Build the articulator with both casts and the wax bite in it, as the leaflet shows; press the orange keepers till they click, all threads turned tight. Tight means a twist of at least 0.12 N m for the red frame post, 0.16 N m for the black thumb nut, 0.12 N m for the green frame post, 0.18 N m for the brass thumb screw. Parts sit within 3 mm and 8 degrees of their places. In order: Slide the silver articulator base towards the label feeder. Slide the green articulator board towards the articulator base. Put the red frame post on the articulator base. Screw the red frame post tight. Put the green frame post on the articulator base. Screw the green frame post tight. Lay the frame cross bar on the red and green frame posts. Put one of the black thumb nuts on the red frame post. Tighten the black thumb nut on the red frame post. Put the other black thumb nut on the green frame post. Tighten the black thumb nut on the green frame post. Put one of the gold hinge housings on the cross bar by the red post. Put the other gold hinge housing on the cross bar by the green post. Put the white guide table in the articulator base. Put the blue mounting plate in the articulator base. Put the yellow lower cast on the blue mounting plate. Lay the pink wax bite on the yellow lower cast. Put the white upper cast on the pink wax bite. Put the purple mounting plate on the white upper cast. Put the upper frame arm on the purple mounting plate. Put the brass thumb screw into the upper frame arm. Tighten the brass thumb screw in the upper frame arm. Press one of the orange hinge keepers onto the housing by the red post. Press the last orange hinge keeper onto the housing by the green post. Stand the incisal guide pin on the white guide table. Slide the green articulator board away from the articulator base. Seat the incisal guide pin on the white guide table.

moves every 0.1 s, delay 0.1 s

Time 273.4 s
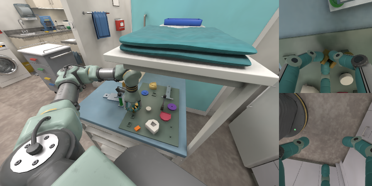C540 R622608210500600500581500441070t500457647i538522647m463521647e617555141 L493611343500600500493500600012t500515646i510494644m488493646e423559347 E534540

L484451527494530489500
L484443530499536491500
L479443533505538494500
L469454535509538499500
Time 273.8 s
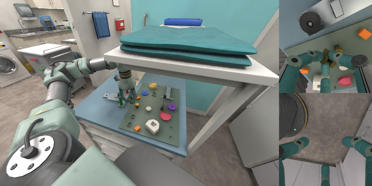C540 R622608210500600500581500441070t500457647i538522647m463521647e617555141 L488597351509599491523507597011t500515646i510494644m488493646e415553343 E534540

L459467536510537505500
L459485531509531508500
L470501521506521508500
L483509511503512505500
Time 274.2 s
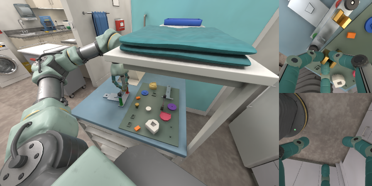C540 R622608211500600500581500441070t500457647i538522647m463521647e617555141 L476584364505600497561499579011t500515646i510494644m488493646e411546340 E534540

L493508504
hold
hold
Li492505495m510509493
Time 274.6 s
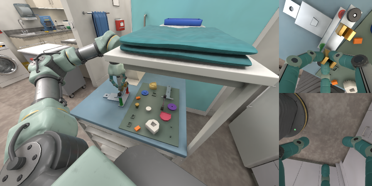C540 R622608210500600500581500441070t500457647i538522647m463521647e617555141 L472587367500600499569500573011t500515646i510494644m488493646e410546339 E534540

hold
hold
L499500499500499498500
L499502499500499496500
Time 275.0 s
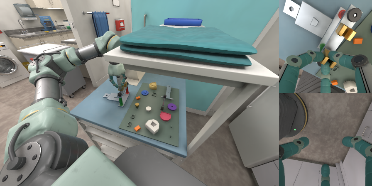C540 R622608210500600500581500441070t500457647i538522647m463521647e617555141 L472587367500600500569500573011t500515646i510494644m488493646e410546339 E534540

L499504499
L499505499
L499506499
L500506499
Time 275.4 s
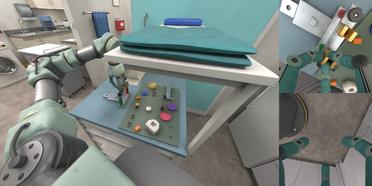C540 R622608210500600500581500441070t500457647i538522647m463521647e617555141 L472589367504600499568498573011t500515646i510494644m488493646e408548339 E534540

L500506499
L499505499
L499503500
hold
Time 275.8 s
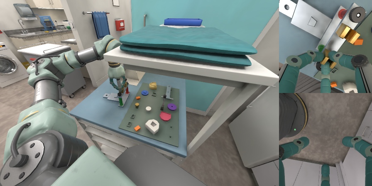C540 R622608211500600500581500441070t500457647i538522647m463521647e617555141 L472591367504600499568498573011t500515646i510494644m488493645e408549338 E534540

hold
L499499500
hold
hold
hold
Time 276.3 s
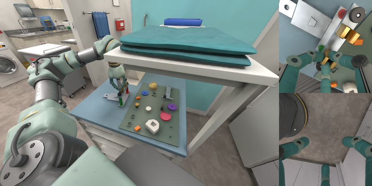C540 R622608211500600500581500441070t500457647i538522647m463521647e617555141 L472591367504600499568498573011t500515646i510494644m488493645e408549338 E534540

L499499499
Li493506496m510509495
Lt500494497i495504497m506506496
Lt500499499i499501499m502501499
Lt500501500i501499500m499499500
Lt500502500i502499500m498499500
Lt500503500i503498500m497498500
Lt500505500i505497500m495497500
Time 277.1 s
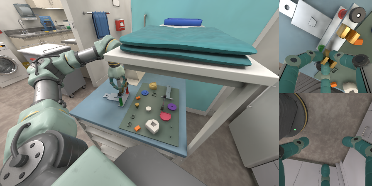C540 R622608211500600500581500441070t500457647i538522647m463521647e617555141 L472591367504600499568498573015t500517646i512493644m486492646e408549338 E534540

Lt500506500i506496501m494497500
Lt500505501i506497502m495497501
hold
Li503499502
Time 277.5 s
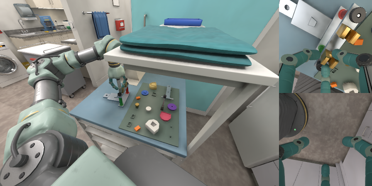C540 R622608211500600500581500441070t500457647i538522647m463521647e617555141 L472591367504600499568498573028t500523646i517490645m480489646e408549338 E534540

L499496499i502499501
L499486499
L503477498498500499500t500505500i506497500m495497500
L514473493493500498500
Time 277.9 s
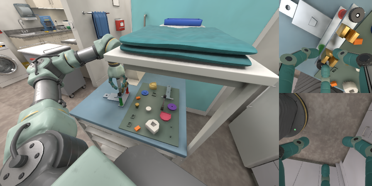C540 R622608210500600500581500441070t500457647i538522647m463521647e617555141 L472589367504600499568498573032t500524647i521488647m479488647e408548338 E534540

L529478488489502495500t500504500
L545490483488503491500
L555505481491503487500
L556525481497503485500
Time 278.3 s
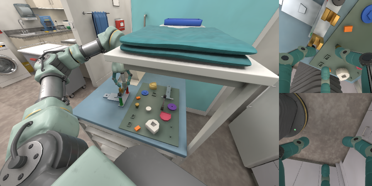C540 R622608211500600500581500441070t500457647i538522647m463521647e617555141 L482583363510599488570501572043t500529647i526486647m474485647e414546342 E534540

L553541482503502486500
L550550480508502492500
L550549476510502500500
L552538471510503512500
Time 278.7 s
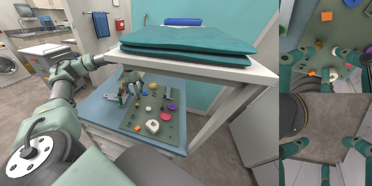C540 R622608210500600500581500441070t500457647i538522647m463521647e617555141 L501596357522597491571491570043t500529647i526486647m474485647e420554346 E534540

L548528471509503519500
L535520477506502518500
L520516486504501513500
L507510494
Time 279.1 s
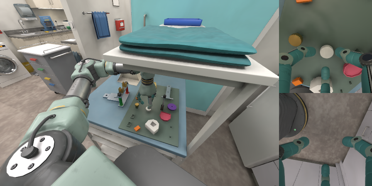C540 R622608210500600500581500441070t500457647i538522647m463521647e616555141 L515606348503600499574498567043t500529647i526486647m474485647e440555353 E534540

L500504498
hold
hold
hold
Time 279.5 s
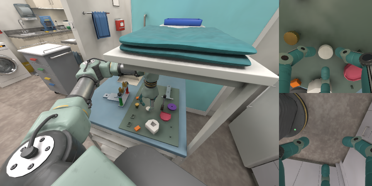C540 R622608210500600500581500441070t500457647i538522647m463521647e617555141 L516608347500600500575500567043t500529647i526486647m474485647e446555354 E534540

L499506499
L499512499
L498516499
L498515500
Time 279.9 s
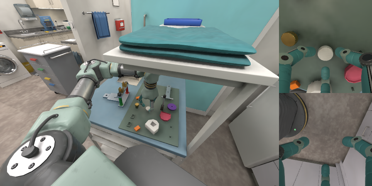C540 R622608210500600500581500441070t500457647i538522647m463521647e616555141 L516611347500600500575500567043t500529647i526486647m474485647e446556354 E534540

L498510500
hold
L499501499
Lt500495500i496502500m504502500
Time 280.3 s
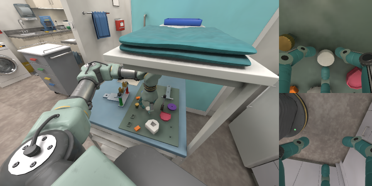C540 R622608210500600500581500441070t500457647i538522647m463521647e616555141 L516614347500600500575500567043t500529647i526486647m474485647e446559354 E534540

Li491505500m509505500
Lt500495500i495502500m506504500
Lt500495500i495503500m505503500
Lt500497500i499501500m501501500
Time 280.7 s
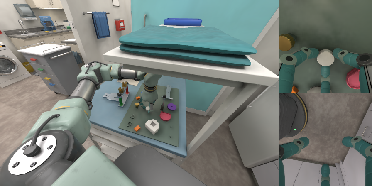C540 R622608210500600500581500441070t500457647i538522647m463521647e616555141 L516615347500600500575500567032t500524647i520488647m480488647e446559354 E534540

Lt500496498i494504497m506504497
Lt500493497i489506495m511506495
hold
Li491505496m509505496
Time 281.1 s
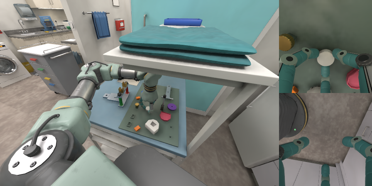C540 R622608210500600500581500441070t500457647i538522647m463521647e616555141 L516615347500600500575500567029t500523647i519489647m481489647e446559354 E534540

hold
hold
L499499500
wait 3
L499491501
L497483501499500498500
L487473501495500491500
L474468502490500484500t500492496i490505495m511506495
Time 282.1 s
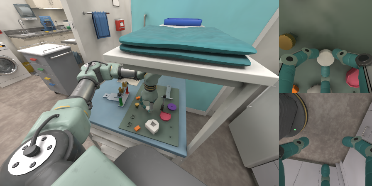C540 R622608210500600500581500441070t500457647i538522647m463521647e616555141 L516613347500600500575500567029t500523647i519489647m481489647e445558354 E534540

L458460505486500480500t500493497i491505496m509505496
L446454509484500480500i490505496m510505496
L439450515487501487500t500492497i489506495m511506495
L437452520491501496500t500491496i488507494m512507494
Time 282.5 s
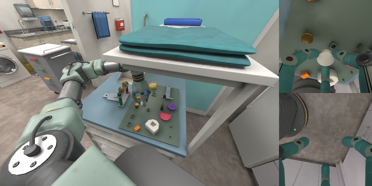C540 R622608210500600500581500441070t500457647i538522647m463521647e616555140 L505601349519597487574495567029t500523646i519489646m481489647e425557348 E534540

L438458526496501505500i487507494m513507494
L438466532499501513500
L439478540503502518500
L439490545505502521500
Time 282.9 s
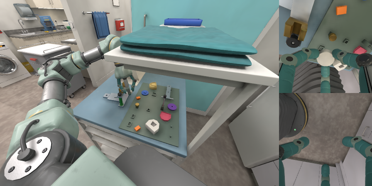C540 R623608211500600500581500441070t500457647i538522647m463521647e617555141 L485586357519596479575499567028t500523646i519489646m481489646e412551342 E534540

L442506548508502522500
L444520548509501520500
L446534543511501516500
L446544536511500510500
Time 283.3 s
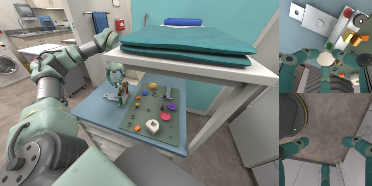C540 R622608211500600500581500441070t500457647i538522647m463521647e617555141 L465586373497599486575511565028t500523646i519489646m481489646e411545340 E534540

L447550522510500501500
L449550509508500494500
L462544499506500491500
L476535496504500492500t500493497i489506495m511506495
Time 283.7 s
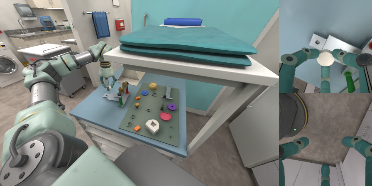C540 R622608210500600500581500441070t500457647i538522647m463521647e617555140 L447602382493600496574508566028t500523646i519489646m481489646e402552334 E534540

L491521497502500495500t500494498i490505496m509505496
Li491504496
hold
L500499499
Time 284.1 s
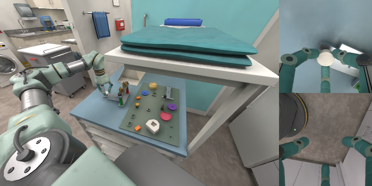C540 R623608211500600500581500441070t500457647i538522647m463521647e617555141 L442612382500600499575500566029t500523646i519489646m481489646e396556329 E534540

hold
hold
hold
hold
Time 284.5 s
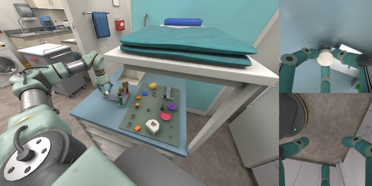C540 R623608211500600500581500441070t500457647i538522647m463521647e617555141 L442612382500600500575500566029t500523646i519489646m481489646e395556329 E534540

hold
L500499498
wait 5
L500501499
L500503499
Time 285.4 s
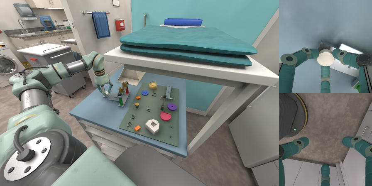C540 R623608211500600500581500441070t500457647i538522647m463521647e617555141 L442612381500600500575500566029t500523646i519489646m481489646e395556329 E534540

L500504499
L500505499
L500505499
L499506499
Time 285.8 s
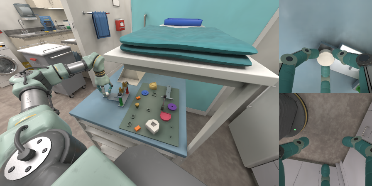C540 R623608211500600500581500441070t500457647i538522647m463521647e617555141 L442613381500600500575500567029t500523646i519489646m481489646e395556329 E534540

L499506499
L499504499
L500499499
Lt500492497i490506496m510505496
